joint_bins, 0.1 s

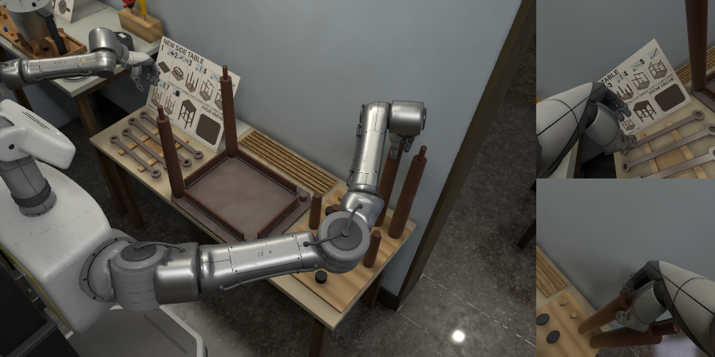R joints 73 59 -51 70 77 -66 12, 822 -399 336, 1 0 -100, 97 22 1, 28, tips 15 29 133, 25 73 135, 6 73 135, -11 67 132. L joints 44 84 -41 114 64 -63 46, 645 438 272, 0 0 -100, -100 0 0, 36, tips 14 -24 134, 25 -77 135, 6 -76 135, -11 -77 132. Torso joints 515. Base. Camera -103 -698 1218, 52 42 -74, 63 -78 0

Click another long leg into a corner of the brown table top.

131 128 129 127 129 125 127 33 126 123 131 128 131 130 128 130 128 128 128 128 128 128 128 128 128 128 128 87 128 128 128 128 128 128 128 128 128 128 128 128 128 128 128 128
